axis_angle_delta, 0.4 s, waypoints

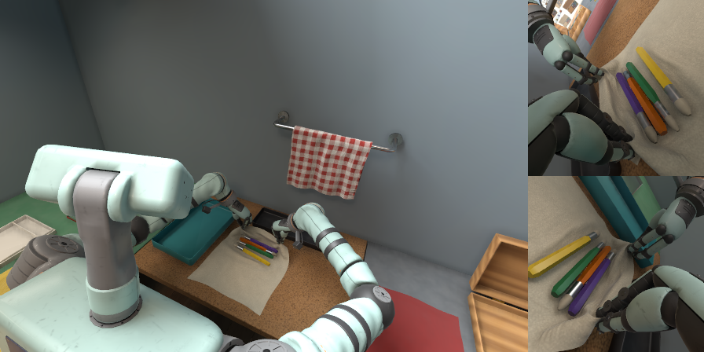R 595 -73 851, 19 -1 -98, 14 99 1, 0, tips 13 34 106, 22 41 105, 3 40 106. L 598 76 851, 19 0 -98, -6 100 -1, 0, tips 12 -32 106, 18 -42 105, 4 -40 106. Base. Camera -53 -282 1559, 77 34 -55, 42 -91 4

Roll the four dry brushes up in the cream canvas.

right position: -6.8 0.2 0.6; rotation: -0.15 -0.96 0.25 5.2; thumb: 0.1 2.1 -0.7; index: -0.6 -1.1 -0.4; middle: 0.1 -0.7 -0.4
left position: -6.9 0.3 0.6; rotation: -0.02 -0.97 -0.25 4.8; thumb: 0.2 -1.9 -0.6; index: -0.1 0.9 -0.4; middle: 0.0 0.6 -0.3
base: 0.0 0.0 0.0
